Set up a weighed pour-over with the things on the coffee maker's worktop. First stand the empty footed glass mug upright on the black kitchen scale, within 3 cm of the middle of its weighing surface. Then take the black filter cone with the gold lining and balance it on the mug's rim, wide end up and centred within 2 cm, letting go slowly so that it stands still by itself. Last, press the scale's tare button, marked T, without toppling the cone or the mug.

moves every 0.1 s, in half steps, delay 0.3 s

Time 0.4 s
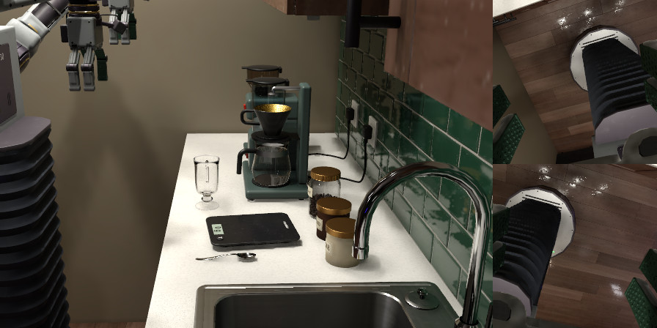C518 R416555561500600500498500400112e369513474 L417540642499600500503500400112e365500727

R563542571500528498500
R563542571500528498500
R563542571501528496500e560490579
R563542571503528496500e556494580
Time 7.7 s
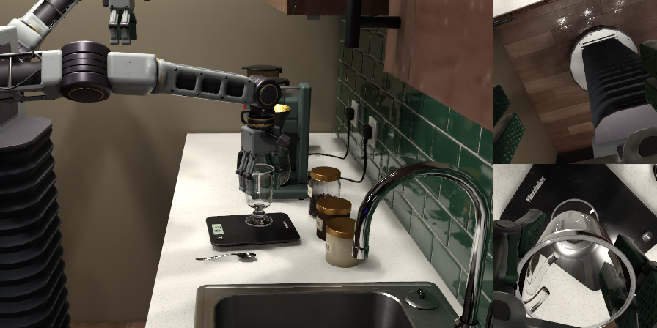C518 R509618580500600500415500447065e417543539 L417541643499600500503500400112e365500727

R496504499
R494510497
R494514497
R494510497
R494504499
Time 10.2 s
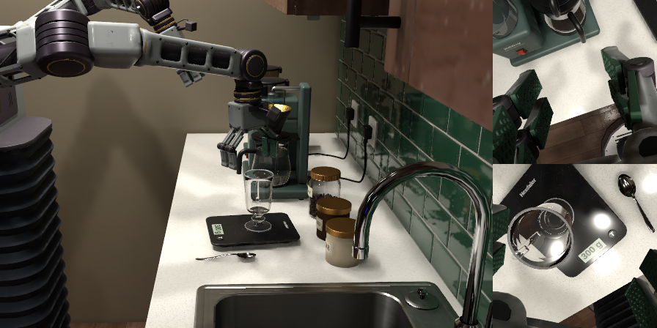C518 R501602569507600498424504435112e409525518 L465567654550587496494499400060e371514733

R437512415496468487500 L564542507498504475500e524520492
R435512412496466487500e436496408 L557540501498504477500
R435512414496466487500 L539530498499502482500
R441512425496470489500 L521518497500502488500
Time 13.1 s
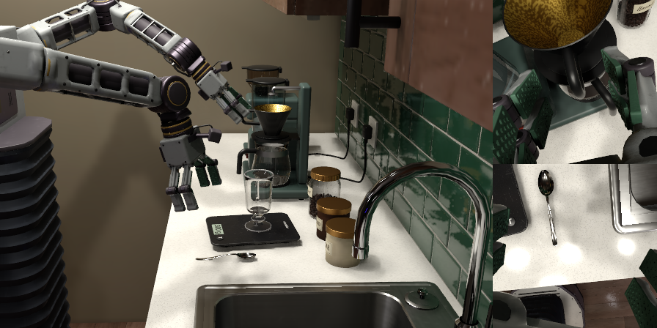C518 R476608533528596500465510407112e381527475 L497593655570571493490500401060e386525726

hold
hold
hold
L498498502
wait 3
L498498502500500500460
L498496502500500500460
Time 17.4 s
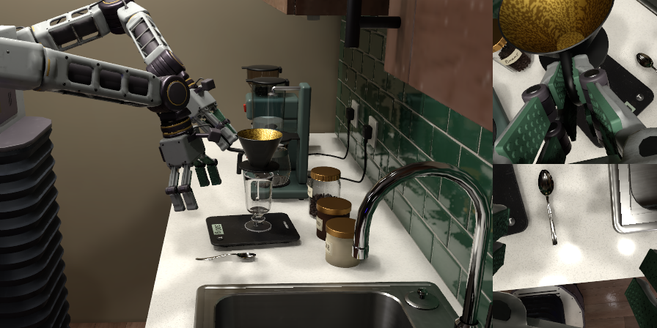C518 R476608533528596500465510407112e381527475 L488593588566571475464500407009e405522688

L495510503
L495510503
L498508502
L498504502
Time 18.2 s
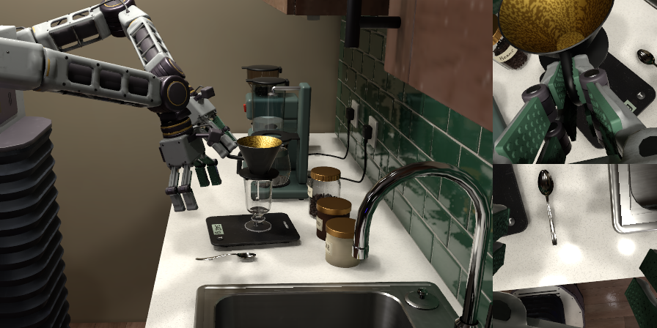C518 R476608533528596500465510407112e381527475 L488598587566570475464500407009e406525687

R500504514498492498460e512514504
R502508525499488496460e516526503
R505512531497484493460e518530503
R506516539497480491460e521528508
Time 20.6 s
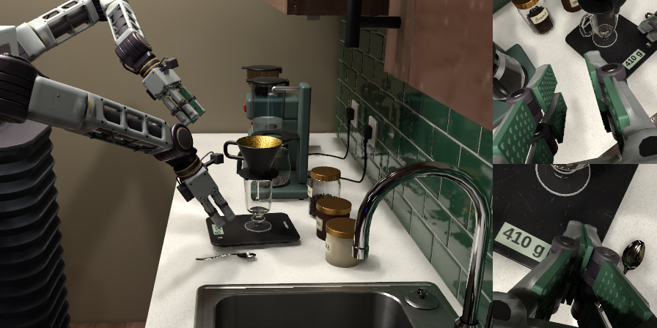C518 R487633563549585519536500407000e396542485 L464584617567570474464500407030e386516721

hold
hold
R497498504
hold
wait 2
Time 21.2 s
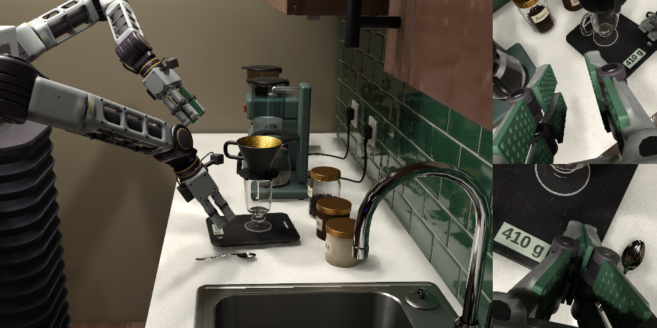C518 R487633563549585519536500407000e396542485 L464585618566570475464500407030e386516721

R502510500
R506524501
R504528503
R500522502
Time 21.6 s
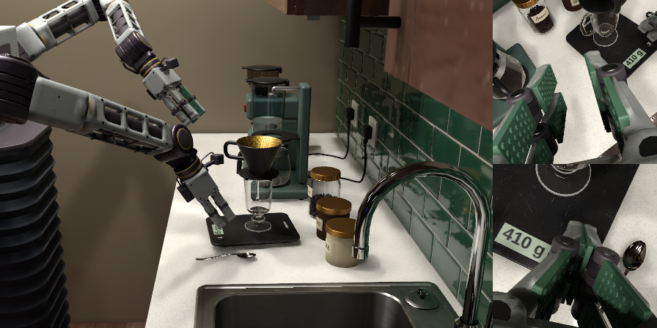C518 R488633564549585519536500407000e397543485 L464585617566570475464500407030e386516720

R498514502
R496512499
R496506499
hold
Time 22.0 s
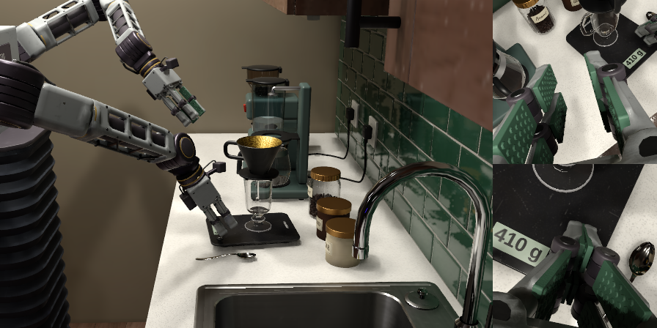C518 R489639564549585519536500407000e398545487 L464585618566570475464500407030e386516720

hold
R498498500
R498486500
R498470500
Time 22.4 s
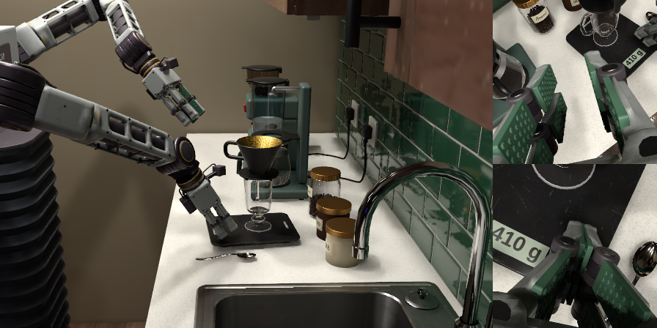C518 R489640564549585519536501407000e398546487 L464585618566570475464500407030e386516721

R498460502
R498460502
R498474502
hold
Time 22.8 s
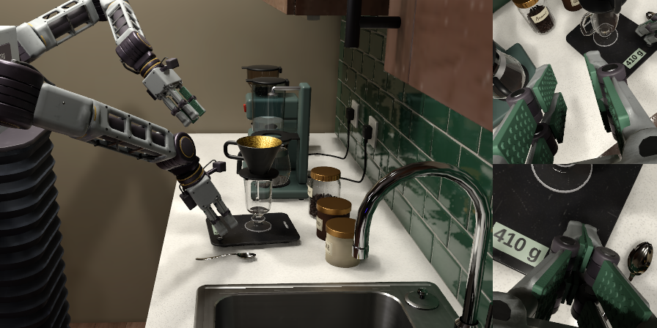C518 R489636564549585519536500407000e397544486 L464585617566570475464500407030e386516720

R498496502
hold
R496494499500500498540 L498498502500500500540
R483488493500500498540 L496496501500500500540
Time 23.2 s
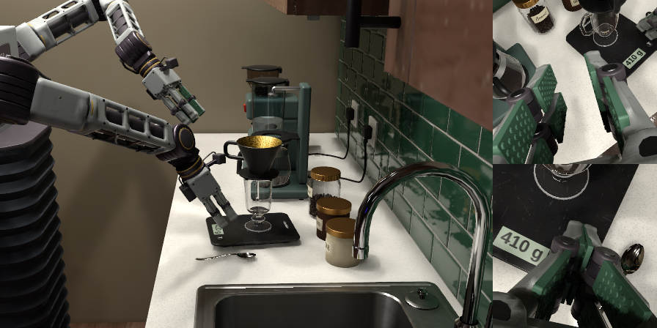C518 R489633564549585519536500407000e397543486 L464585618566570475464500407030e386516721

R466478482500500500540 L496496501500500500540
R444464470500500500540e460484461 L496496499500500500540
R428454460500500500540e442482448 L496496499500500500540
R420448454500500500540 L496496499500500500530
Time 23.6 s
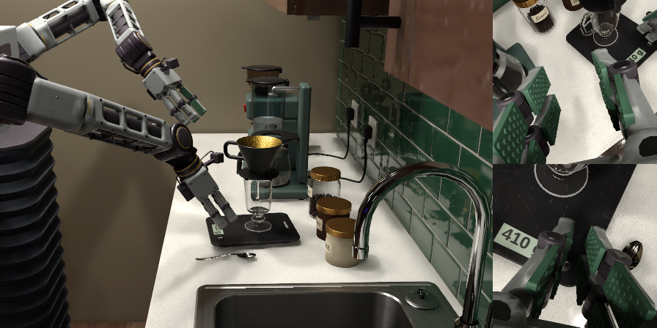C518 R486631562550585519536500407034e394542482 L464585618566570475464500407062e386516721

R422450457500500502540
R439460466500500502527e440512458 L500498502
R457474477e460520473
R478488488e480514487
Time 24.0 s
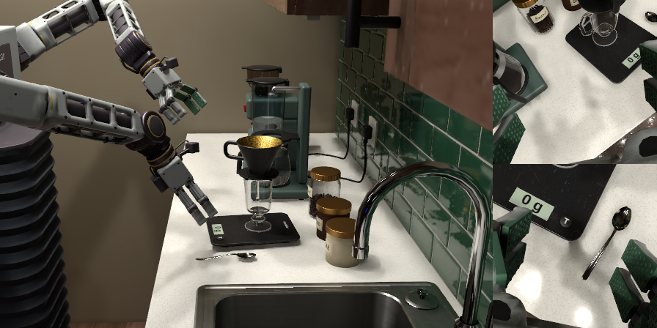C518 R470621553550584519536500407104e378540469 L463584617566571475464500407112e386516720

Re500506500
hold
hold
hold
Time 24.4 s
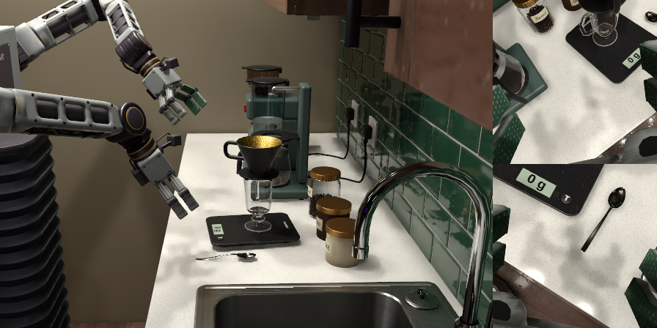C518 R465618549550585519536500407111e372543465 L464585617566571475464500407112e386516720

hold
hold
hold
hold
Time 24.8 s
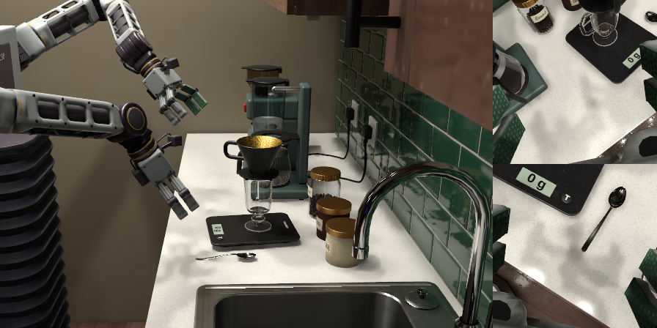C518 R465618549549585519536500407112e372543465 L464585617566571475464500407112e386516720

hold
hold
hold
hold
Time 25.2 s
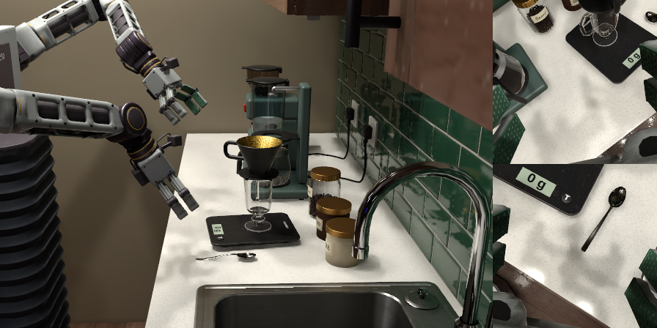C518 R465618549549585519536500407111e372543465 L464585617566571475464500407112e386516720

hold
hold
hold
hold
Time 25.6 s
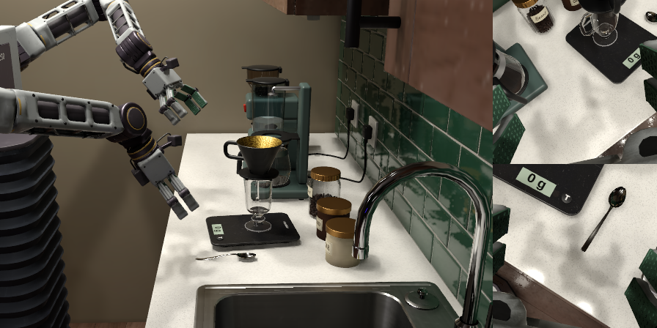C518 R465618549549585519536500407112e372543465 L464585617566571475464500407112e386516720

done
